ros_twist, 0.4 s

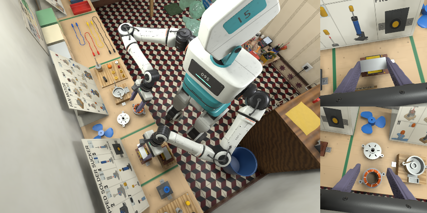R 426 -217 930, 42 -11 -90, -25 -97 0, 76. L 566 27 867, 42 -11 -90, -25 -97 0, 68. Camera 647 179 1887, -31 -27 -91, -74 67 6

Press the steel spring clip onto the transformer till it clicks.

right_twist: {linear: {x: 0.000, y: 0.000, z: 0.000}, angular: {x: 0.00, y: 0.00, z: 0.00}}
right_gripper: {position: 0.076}
left_twist: {linear: {x: 0.000, y: 0.000, z: -0.010}, angular: {x: 0.01, y: 0.00, z: 0.00}}
left_gripper: {position: 0.080}
